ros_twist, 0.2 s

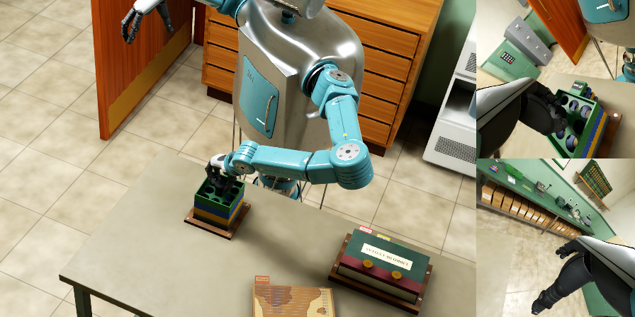R 470 -51 517, 0 0 -100, 100 0 0, 96, tips 15 -12 123, 21 106 124, 4 106 125. L 356 190 128, 0 0 -100, -18 98 0, 26, tips 15 -27 124, 21 -67 125, 4 -68 125. Base. Camera 1111 1349 1530, -42 -60 -68, -86 50 9

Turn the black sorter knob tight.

right_twist: {linear: {x: 0.000, y: 0.000, z: 0.000}, angular: {x: 0.00, y: 0.00, z: 0.00}}
right_gripper: {position: 0.096}
right_thumb: {thumb_x: 0.000, thumb_y: 0.000, thumb_z: 0.000}
right_index: {index_x: 0.000, index_y: 0.000, index_z: 0.000}
right_middle: {middle_x: 0.000, middle_y: 0.000, middle_z: 0.000}
left_twist: {linear: {x: 0.003, y: 0.003, z: -0.001}, angular: {x: 0.00, y: 0.00, z: -0.43}}
left_gripper: {position: 0.011}
left_thumb: {thumb_x: 0.000, thumb_y: 0.000, thumb_z: 0.000}
left_index: {index_x: -0.002, index_y: 0.005, index_z: -0.004}
left_middle: {middle_x: 0.000, middle_y: 0.006, middle_z: -0.001}
cmd_vel: {linear: {x: 0.000, y: 0.000}, angular: {z: 0.00}}
